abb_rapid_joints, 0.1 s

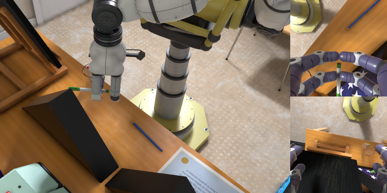R joints -9 129 52 112 -40 102 144, 427 -398 368, 0 0 -100, 7 100 0, 202, tips 29 -117 235, 29 116 235, -29 116 235, -29 -116 235. L joints 139 1 -124 89 -38 68 88, 616 -60 126, 0 -1 -100, 91 42 0, 0, tips 29 12 210, 29 -10 210, -29 -14 212, -29 16 212. Torso joints 388. Camera 1268 333 977, -62 -24 -75, -44 90 8
T_ROB_R: MoveAbsJ [-9.4,129.1,51.8,112.1,-39.7,102.0,144.1], vmax, fine, tool0;
T_ROB_R: g_MoveTo 201.7;
T_ROB_R: Set_thumb [29.5,-116.6,234.6];
T_ROB_R: Set_index [29.5,116.4,234.7];
T_ROB_R: Set_middle [-29.5,116.4,234.7];
T_ROB_R: Set_ring [-29.5,-116.4,234.7];
T_ROB_L: MoveAbsJ [139.2,0.8,-123.9,89.4,-37.7,68.3,87.8], vmax, fine, tool0;
T_ROB_L: g_MoveTo 0.0;
T_ROB_L: Set_thumb [29.5,12.2,209.9];
T_ROB_L: Set_index [29.5,-10.5,209.8];
T_ROB_L: Set_middle [-29.5,-14.0,211.6];
T_ROB_L: Set_ring [-29.5,16.1,211.5];
Set_torso [388.2];

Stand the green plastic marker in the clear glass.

T_ROB_R: MoveAbsJ [-9.4,129.2,51.8,112.2,-39.7,101.9,144.1], vmax, fine, tool0;
T_ROB_R: Set_ring [-29.5,-116.3,234.7];
T_ROB_L: MoveAbsJ [141.3,0.4,-122.3,87.1,-31.7,69.4,93.7], vmax, fine, tool0;
T_ROB_L: Set_thumb [29.5,12.2,208.9];
T_ROB_L: Set_index [29.5,-10.5,208.8];
T_ROB_L: Set_middle [-29.5,-10.0,209.6];
T_ROB_L: Set_ring [-29.5,11.1,209.5];
